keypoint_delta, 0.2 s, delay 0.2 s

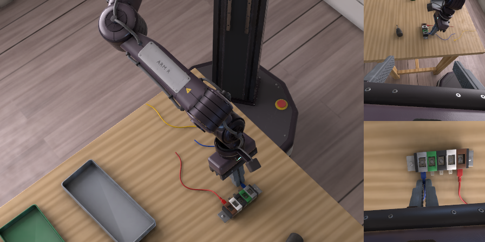R 93 1359 610, 17 97 -20, -76 0 -65, 4. L 405 1082 709, -68 65 -34, -49 -5 87, 110. Camera 1381, -3 87 50, 100 3 0

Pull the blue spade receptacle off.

R483501492501500507513500508 L501500501501501499501500499
